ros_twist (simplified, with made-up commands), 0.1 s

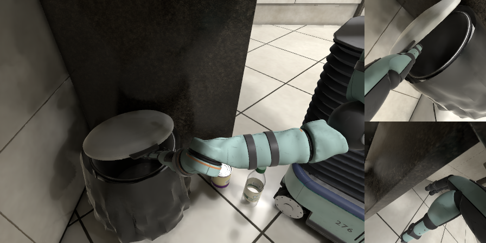R 497 57 749, 0 0 -100, 100 0 0, 81, tips 13 -10 103, 18 89 104, 3 90 105. L 444 530 362, 11 1 -99, -98 -14 -11, 24, tips 47 -87 63, 22 -118 85, 4 -129 86. Camera 156 772 884, 52 -54 -66, -73 -68 -2

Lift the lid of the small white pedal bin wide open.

right_twist: {linear: {x: 0.000, y: 0.000, z: 0.000}, angular: {x: 0.00, y: 0.00, z: 0.00}}
right_gripper: {position: 0.081}
right_thumb: {thumb_x: 0.000, thumb_y: 0.000, thumb_z: 0.000}
right_index: {index_x: 0.000, index_y: 0.000, index_z: 0.000}
right_middle: {middle_x: 0.000, middle_y: 0.000, middle_z: 0.000}
left_twist: {linear: {x: 0.121, y: -0.037, z: 0.189}, angular: {x: 0.08, y: -0.29, z: 0.06}}
left_gripper: {position: 0.024}
left_thumb: {thumb_x: 0.000, thumb_y: 0.000, thumb_z: 0.000}
left_index: {index_x: 0.000, index_y: 0.000, index_z: 0.000}
left_middle: {middle_x: 0.000, middle_y: 0.000, middle_z: 0.000}
